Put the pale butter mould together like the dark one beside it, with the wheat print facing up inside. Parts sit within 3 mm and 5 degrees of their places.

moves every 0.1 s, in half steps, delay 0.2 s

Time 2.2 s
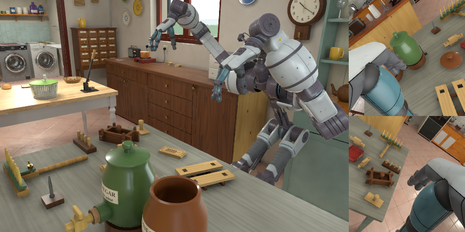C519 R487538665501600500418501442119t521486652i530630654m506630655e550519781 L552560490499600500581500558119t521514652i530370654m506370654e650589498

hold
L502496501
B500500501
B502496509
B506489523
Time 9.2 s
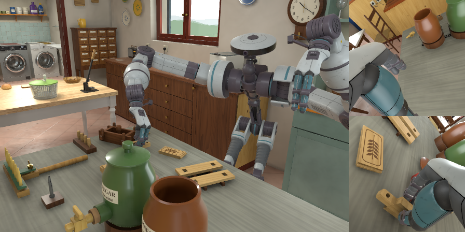C519 R459642561477596487549500413013t522539654i530573655m506573655e456556697 L605560469500600500550500586119t521514652i530370654m506370654e690590516

Rt502523493i500486495m500495497
R502496501t502524492i499485494m500493497
R509478504500496500500i499485494
R520462509500488500500t502523492i499484494m501492496
R547462518500472500500
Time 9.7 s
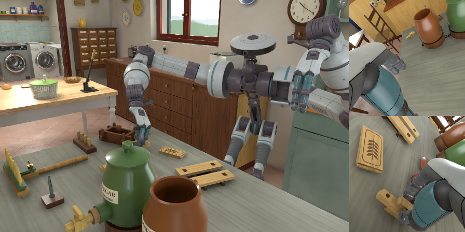C519 R459641561477596487549500413010t522541653i529571655m505572654e456556697 L605560469500600500550500586119t521514652i530370654m506370654e690590516

R574476526500458500500m501492497
R587500521501450498500
R586522514501450498500
R568530508501458498500
R548526506501470498500
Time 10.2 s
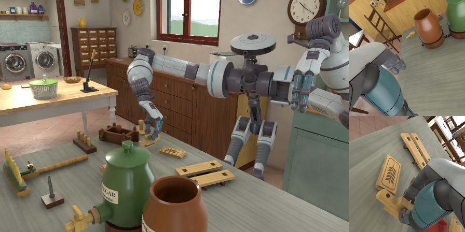C519 R476636566483596480575499434010t521541653i529571655m506572655e456558701 L605560469500600500550500586119t521514652i530370654m506370654e690590516

R524514504501484498500
hold
R502500501
hold
hold
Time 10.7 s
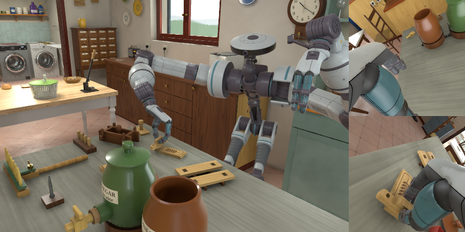C519 R485640567487596477586499449010t521541653i529571655m506572655e455561697 L605560469500600500550500586119t521514652i530370654m506370654e690590516

hold
R502510496
R504518495498500499500
R508514492
R510506493
R510506493
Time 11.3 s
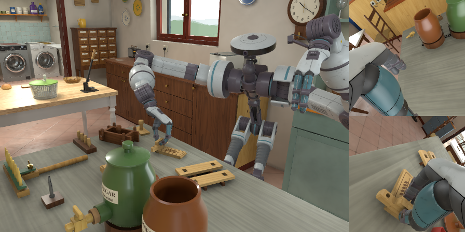C519 R485642566488596476586498449010t521541653i529571655m506572655e455562696 L605560469500600500550500586119t521514652i530370654m506370654e690590516

R509504495
hold
hold
hold
Rt502512497i500492497m500496498 L485522509500492500500t500497501i500503501m500503500e518492504
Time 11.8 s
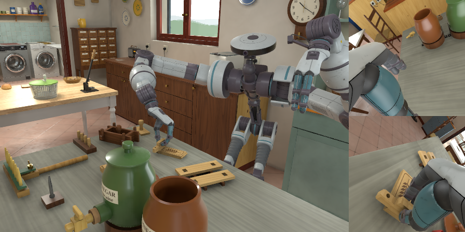C519 R487642565487596476586499449010t521541653i529571655m506572655e455561695 L605560469500600500550500586119t521514652i530370654m506370654e690590516

Rt501500500i500499500m500499500 L468548519500482500500t500494501i500507501m500507500e532486507
Rt500499500i500501500m500501500 L450572528498474499500t500491501i500510501m500510500e535478509
R501504498 L438586536498468499500t500489500i500510500m500511500e527470508
Rt500500499i500501500m500501500 L434598541500466500500t500489500i500509500m500511500e500492500
Ri500501500m500502500 L432598540499464502500t500489500i500510500m500511500e476498494
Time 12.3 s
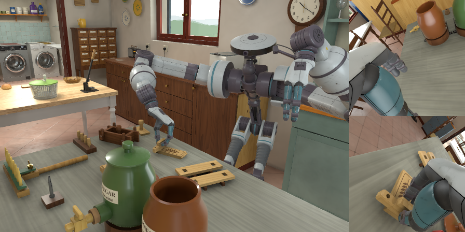C519 R487642565488596476586499449014t521538653i529572655m506573655e455561695 L597572473501600500537500593106t522506653i530380655m506378654e695587517

Rt500496500i500506500m500506500 L432602540500464500500t500490500i500510500m500511500e466486492
R500494500t500491500i500511499m500510499 L431598542500464500500t500494500i500509500m500505500e458478490
R498474499i500510500 L431598542500464500500t500495500i500503500m500505500e454464491
R494454493501504498500 L431598542500464500500t499500500i500499500m499500500e442446492
R484458476505518498500t500499500 L433598543500464500500t500492500i500504500m500503500e433436494
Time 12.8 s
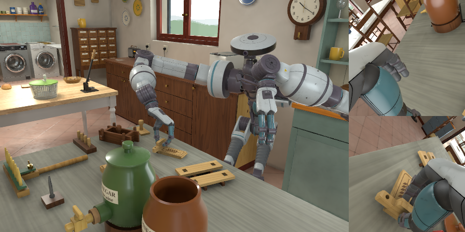C519 R487641564488596476586498449028t521533653i529580654m506581654e455561694 L579599484501600500503500600077t522491653i530395655m506393654e689583516

R474472456509532495500t501501501e502478481 L432598540500466500500t500499500i500501500m500501500e417438496
R465484441510544491500t501502501e510456452 L436596537500466500500t500497500e409446499
R456492435509550489500e517440442 L439588534500468500500t500501500i500500499m500502500e404454504
R453488433508552491500t500501500e519442441 L453568527500474500500i500501500e420466504
R452490435507554488500 L470546519500482500500m500501500e444488504
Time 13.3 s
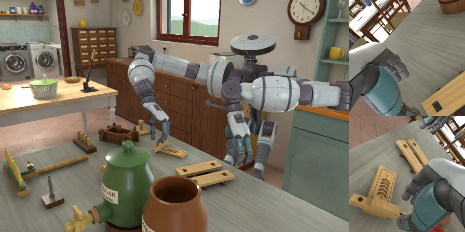C519 R481633555488598486570498428033t521531654i529584655m506584654e456554688 L561626495501600500471501596071t521487653i530396655m506395654e669568514

R451490437506554487500 L484522511499492502500
R449492436505552489500
R447494437505552489500 L500500500500500500500
R444494438503554488500
R443496440501554487500
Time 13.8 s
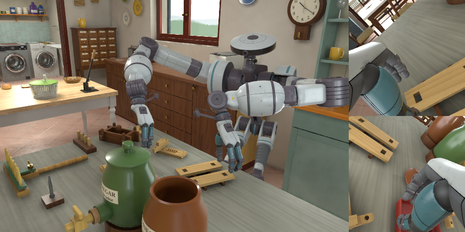C519 R468631538496600498527499404032t522532653i529584655m506584654e462541672 L555634499501600499460501592070t522487653i530397655m506397655e656564515

R443496440499554488500e520484443
R443496440497554488500e514500449
R442500442497552488500e512508448
R442502442497552488500e512512448
R442502442494554489500e512514448
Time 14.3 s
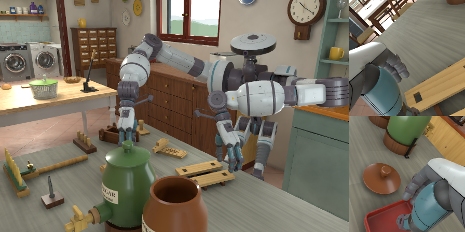C519 R453630522509600498477500403032t522532653i529584655m506584654e467536655 L555634499501600500460501592070t522487653i530397655m506397655e656564515

R445504441491554490500e513516447
R449508443491554490500e512522448
R453516447491550492500e511526446
R458522451492546494500e509532449 L500502500
R473524462493538495500e503536464
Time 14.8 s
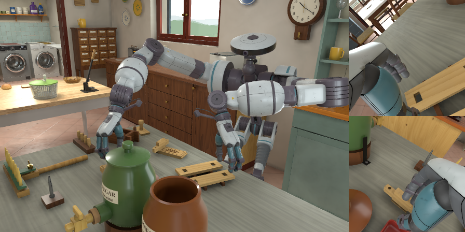C519 R439631505518597486434501425032t522532653i529584655m506584654e470541641 L555634499501600500460501592070t522487653i530397655m506397655e656564515

R487524475495528498500e499532478
R494516489496514500500e498518490
hold
hold
R502500501500500500500
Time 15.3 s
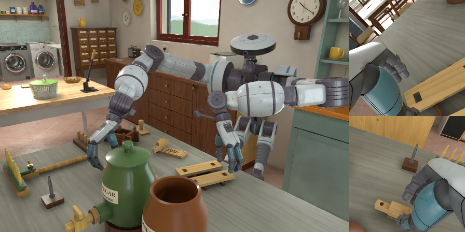C519 R434636498517596478417501444032t522532653i529584655m506584654e471550633 L555635499501600500460501592070t522487653i530397655m506397655e656564515

R501504498 L500504500
R499516497e494518499 L499520497
R500528496499500502500t500502500i500497500m500499500e488532501 L497536497501498503500
R501532494t500506500i500494500m500496500e489534500 L496540498
R502528495i500494500e493526497 L496536498t500499500i500501500m500502500
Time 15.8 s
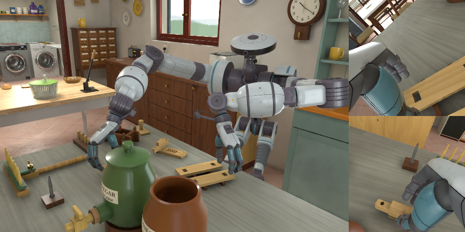C519 R434637497516596477417501444032t522532653i529584655m506584654e470551633 L555637498501600500460501592070t522487653i530397655m506397655e656565515

R502514496t500505500i500494500m500496500e497514497 L500532500t500495500i500504500m500505500
R500504500t500505500i500494500m500496500 L502528501m500505500
Rt500505500i500494500m500496501 L502516501t500495500i500504500m500505500
Rt500505500i500493500m500496501 Lt500496500i500505500m500505500
Rt500500499i500498500m500495500 Lt500496500i500505500m500505500
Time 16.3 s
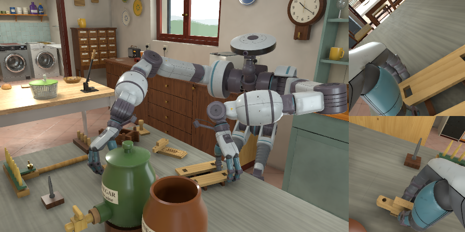C519 R434642496516596477417500444017t522539654i529575655m506578654e469557633 L554646498500600500459500591062t522483653i530400655m506401655e655571514

Ri500499499m500494499 Lt500496500i500506500m500505500
Rt500500499m500497499 Lt500501500i500506500m500500499
Rt501512497i500490497 Lt500496499i500503499m500502499
Rt502522494i500484495m500496498 Lt500485498i500508498m500504499
Rt503529490i500480493m500493496 Lt501474496i500514497m500508499
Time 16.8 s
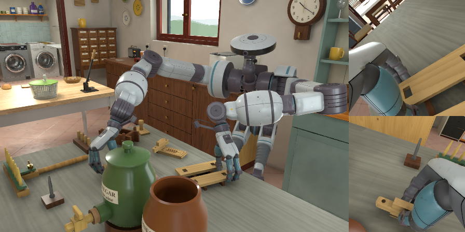C519 R434642496516596477417500444014t522539653i530573655m506573655e469557633 L554646498500600500459500591056t522482653i530407655m506405654e655571514

R500496500t503527491m500492496 Lt502473495i500516497m500509498
R502474501500498500500e490510513 Lt502473495i500517497m500510498
R505448502500490500500i498482493e480520531 L500500500
R511428509500474500500e475522542
R521416516500460500500
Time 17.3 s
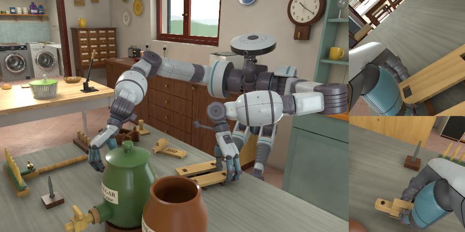C519 R434639496516596477418500443010t521541653i531570655m506573654e468557634 L554646498500600500459500591052t521479653i530407654m506406654e655571514

R543416526500450500500
R567424536498444499500
R582444547498440499500
R590460553501440498500
R597476553502442496500
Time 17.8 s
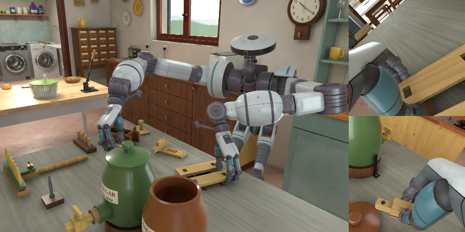C519 R446618504523596485448499414010t521541653i530571655m506573654e462559646 L554646498500600500459500591052t522479653i530407654m506407654e655571514

R601486553502442496500
R603498554502440496500
R603504554502440496500
R602516556502440496500
R602524556502440496500
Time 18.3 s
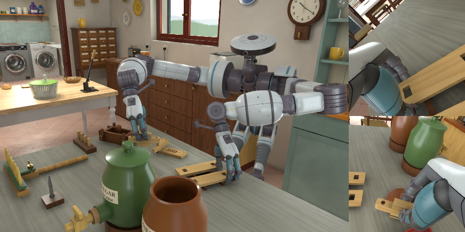C519 R473614519527596500500500400010t521541653i530571655m506573654e458563658 L554646498500600500459500591052t522479653i530407654m506407654e655571514

R601534553502440496500
R600542551501442498500
R596554549503442499500
R593562547503442499500
R584572541503444497500e505544465
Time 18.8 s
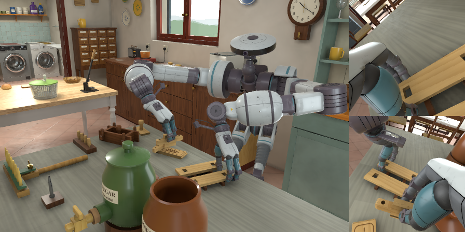C519 R499622534523596513552499415010t521541653i530571655m506573654e456570659 L554646498500600500459500591052t521479653i530407654m506407654e655571514

R572574534502448496500e506550461
R554564526501458498500
R539548520503470499500
R522524510503484499500
hold
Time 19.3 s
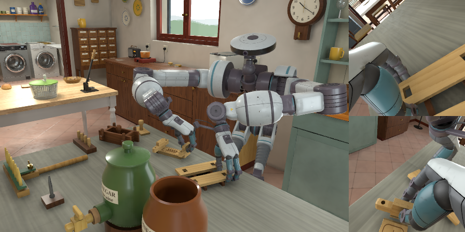C519 R518640544515596523585500448010t521541653i530571655m506573654e457581650 L554646498500600500459500591052t522479653i530407654m506407654e655571514

hold
hold
R494504504501506498500
R489508506502510496500
R484506506502510495500
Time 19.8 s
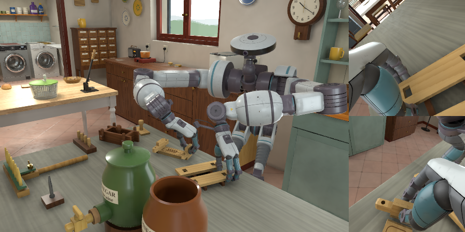C519 R519641545515596524586499448010t521541653i530571655m506573654e458581649 L554646498500600500459500591052t522479653i530407654m506407654e655571514

R483504508502508496500
R485502509
R490502507
R494500504t504527490i499481492
R497500501
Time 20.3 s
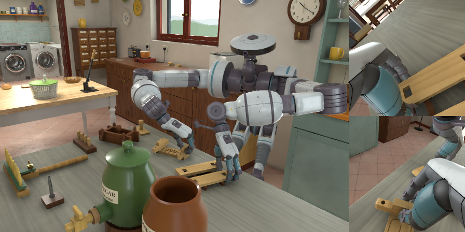C519 R515642547519595524583498444010t521541653i530571655m506573654e456582653 L554646498500600500459500591052t522479653i530407654m506407654e655571514

hold
hold
Rt502514496i499490496m500496498 L498478504504502502500
R500498500t500500501i499500500m500499500 L495456507509504504500
Rt500499500i500501500m500501500 L491448516522508510500e526486500
L487456525536512513500e533496499
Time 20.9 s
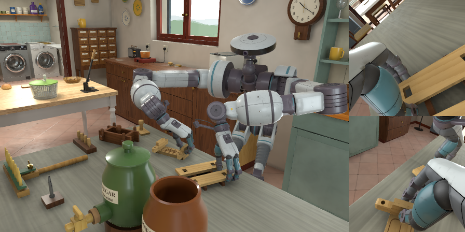C519 R515642547519595524583498444011t521541653i531571655m505573654e456582654 L554643499499600502460498592052t522479653i530407655m506407654e656569514

Rt500500499i501501500m500501500 L487458529544514515500e531504498
Rm500501500 L484458532549514517500e529512498
Rt500496500i500505500m500505500 L481458533552514516500e519518497
R500494500t501492500i499511499m500508500 L479456532553514514500e510518498
R502478501500502500500t501492500i499511499m500508500 L478458534553516514500
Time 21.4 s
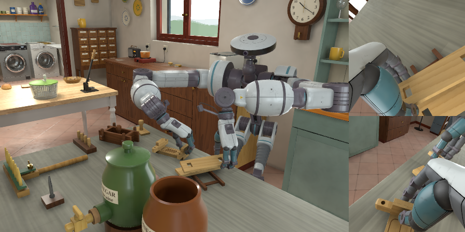C519 R515642547519595524583498444015t521538653i531573655m505575655e456582654 L550633507490594533472465589052t522479653i530407655m506407654e663570514

R503458503498504499500t500501500i499501500m500499500 L480460535552516512500t503473495m501510497
R512438507493510497500t500501500i499500500m501500500 L480462535550514511500
R523432517489520495500t500501500i500501500m500501500 L481466533547514508500
R537428525483532495500i500502500m500503500 L484474526537510505500
R544422528476540494500e486478597 L487482519526506505500
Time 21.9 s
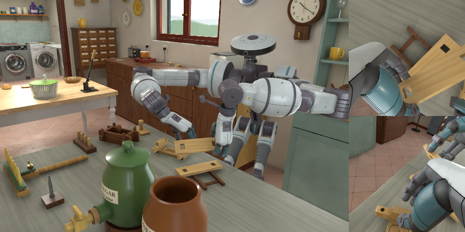C519 R516634547521595522580496441027t521534653i530581655m506581655e456579657 L544620518488567573489426566052t523479653i530407655m506407654e661576513

R544416524472542494500e489478595 L495490511514504502500
R536416513472544494500e496474583
R519422491473544497500
R502432470472544499500 Lt500473495
R485452454473542501500
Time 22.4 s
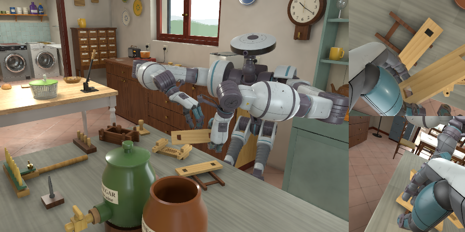C519 R526613552527596493554479419030t521533653i530583655m506583655e453571679 L542615523491550586495414550052t523479653i530407655m506407654e657580513

R473470447475540502500
R475486448476536505500e510460493
R480498452480532506500
R490504458482528505500
R503510469484524506500
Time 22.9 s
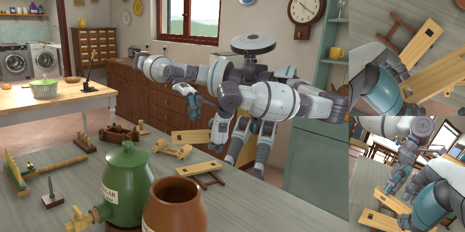C519 R522601539517591463522459411030t521533653i530583655m506584655e455560684 L542615522491550586494414550052t523479653i530407655m506407654e657580513

R511512481489518506500
hold
R503502497
hold
hold
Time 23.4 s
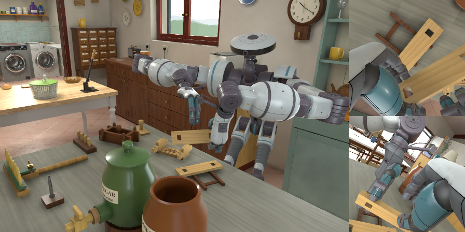C519 R522602531506587451508451413030t521533653i530583655m506583655e454564678 L542615522491550586494414550052t523479653i530407655m506407654e657580513

R498516495499502497500
R496532489498502495500
R496540485501502494500
R499536482t500502500i500497500m500498500 Lt499473495
R501530483t500506500i500494500m500494500
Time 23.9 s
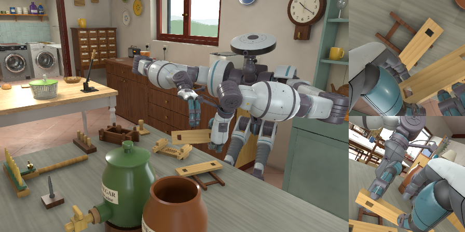C519 R522605530507586450507450414030t521533653i530583655m506583655e454566677 L542615522491550586494414550052t523479653i530407655m506407654e657580513

R502524486i500494500
R503516493498500499500t500505500i500494500m500494500
Rt500504500i500494500m500494500
R500500500t500504500i500494500m500494500
Rt500504500i500493500m500494500
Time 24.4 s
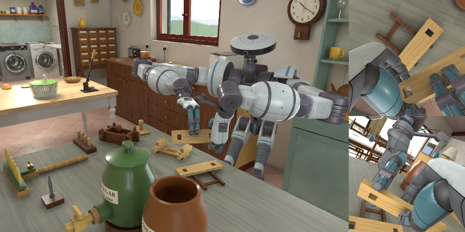C519 R523613526508586450505450414017t522539653i530576655m506576655e454570672 L542615522491550586494414550052t522479653i530407655m506407654e657580513

Rt500505500i500493500m500494500
Rt500500499i500498499m500497499
Rt501510497i500493497m500497498
Rt502521493i499487495m501495497
Rt502528490i499483493m501493496 Lt500480496i500513498m500508498
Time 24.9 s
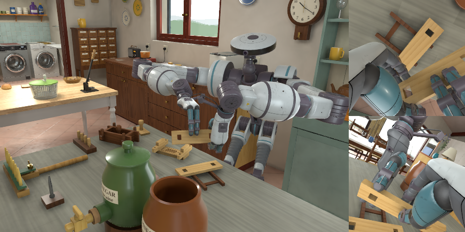C519 R523613526508586450505449414009t522541654i530570656m506570655e454570672 L542615522491550586494414550052t522479653i530407655m506407654e657580513

Lt500493499i500504499m500503499
Ri500482492m500492496 L501500498t500501500i500499500m500499500
Ri500482493
Li500499500m500499500
Lt500501500
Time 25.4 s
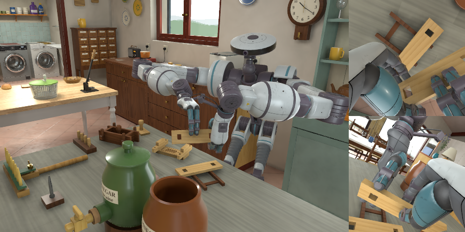C519 R523613526508586450505449414006t522543653i530569655m506570654e454570672 L542615522491550586495414550056t522481653i530406655m506405654e657580513

Lt500502500i500497500m500497500
Lt500506500i500493500m500493500
L500496496t500506500i500492500m500492500
L503486479t500504500i500495500m500495500
R497498501502502501500 L506472466497504501500t500496500i500503500m500502501
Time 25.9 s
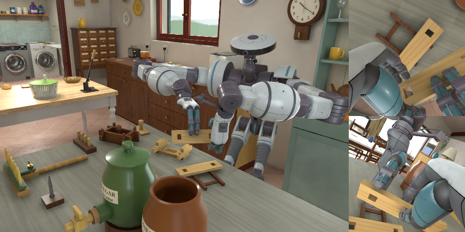C519 R523613526508586450505450414006t522543653i530569655m506570654e454570672 L542615522491550586495414550065t522485653i530400655m506400654e657580513

R489486510508508501500 L510458476487512501500t500491500i500508500m500507501
R475476522514516502500e503470512 L513448501476522500500t500488500i500511500m500510500
R447478527521524503500 L517440525467530501500t500489500i500511500m500511500e506442507
R424494523526530500500 L521436537462536503500t500490500i500507500m500511500e512434507
R414524517529532498500 L520436544461536505500t500498500i500505500m500505500
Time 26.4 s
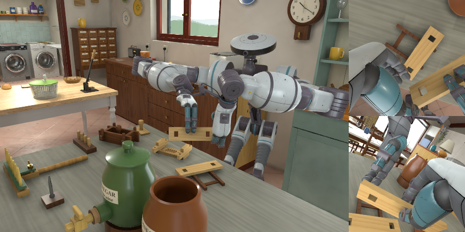C519 R516610530502591458496458409006t522543653i530569655m506570654e454565675 L546604519503563577504423563048t522476654i530408655m506407655e656571514

R416554513532534497500 L519440546462536507500t500497500i500504500m500504500
R427574512532534497500 L518436549463536510500t500499499i500502499
R442586512531534494500 L518438554463536510500t500490498i500506499m500504499
R454586510527532494500e503510464 L517436562465538515500t499498500i500501500m500501500e526454511
R463580510522528494500e502516466 L513436569466538518500t500496499i500503500m500502499e527456512
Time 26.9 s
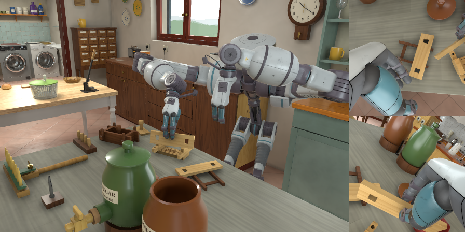C519 R497623535497598483469483406006t522543653i530569655m506570654e455562674 L551590529518585549530448580036t522471653i530414654m506414655e660559516

R474566508518520495500 L512436573468536519500t500503501i500498501m500499500e530462511
R482548505512514497500 L507440578471536522500e526468511
R493522501507508499500 L504442580474534524500
R500506500 L503448578477530523500
L507460560483524519500
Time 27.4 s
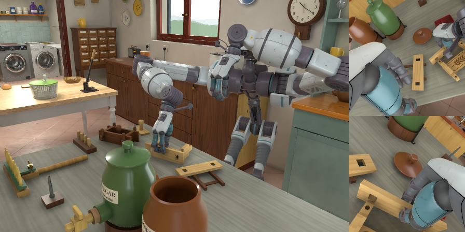C519 R489640538501600500451500413006t522543653i530569655m506570654e455565667 L554573547511598513564483575033t522469653i530415655m506415654e667547520

L508474541490518513500
L505488519
L500496504499502502500
hold
hold
